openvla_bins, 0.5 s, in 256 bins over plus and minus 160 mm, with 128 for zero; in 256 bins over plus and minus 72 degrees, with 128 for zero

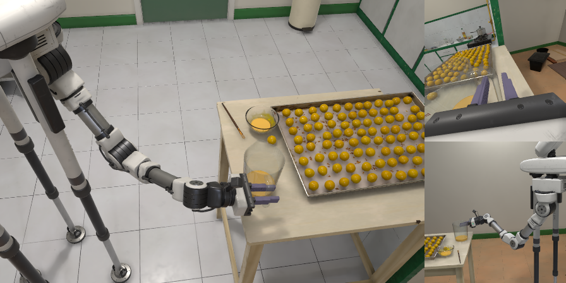R 171 148 1016, 97 2 25, 16 74 -66, 28. Camera 948, 2 -67 -75

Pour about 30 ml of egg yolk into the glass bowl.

132 128 129 128 128 128 0
